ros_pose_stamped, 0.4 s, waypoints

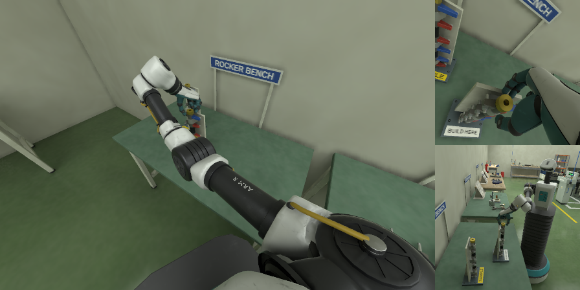R 651 -184 334, 3 1 -100, 22 -98 0, 39, tips 15 19 124, 24 74 125, 6 74 125, -10 41 65, -22 40 58. Base. Head -26 44. Camera 87 -38 702, 62 -32 -72, -44 -90 2
pose: {position: {x: 0.6512, y: -0.1838, z: 0.3339}, orientation: {x: -0.994, y: -0.110, z: -0.014, w: 0.002}}
gripper: {position: 0.0393}
thumb: {thumb_x: 0.0152, thumb_y: 0.0194, thumb_z: 0.1239}
index: {index_x: 0.0238, index_y: 0.0738, index_z: 0.1253}
middle: {middle_x: 0.0059, middle_y: 0.0735, middle_z: 0.1254}
ring: {ring_x: -0.0099, ring_y: 0.0409, ring_z: 0.0650}
little: {little_x: -0.0217, little_y: 0.0397, little_z: 0.0583}
base: {forward: 0.0000, left: 0.0000, turn_left: 0.000}
head: {pan: -0.459, tilt: 0.762}

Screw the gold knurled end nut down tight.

pose: {position: {x: 0.6504, y: -0.1856, z: 0.3339}, orientation: {x: -0.889, y: -0.458, z: 0.002, w: 0.002}}
gripper: {position: 0.0398}
thumb: {thumb_x: 0.0152, thumb_y: 0.0187, thumb_z: 0.1239}
index: {index_x: 0.0241, index_y: 0.0728, index_z: 0.1252}
middle: {middle_x: 0.0059, middle_y: 0.0734, middle_z: 0.1255}
ring: {ring_x: -0.0099, ring_y: 0.0399, ring_z: 0.0660}
little: {little_x: -0.0208, little_y: 0.0387, little_z: 0.0598}
base: {forward: 0.0001, left: 0.0001, turn_left: -0.001}
head: {pan: -0.457, tilt: 0.762}
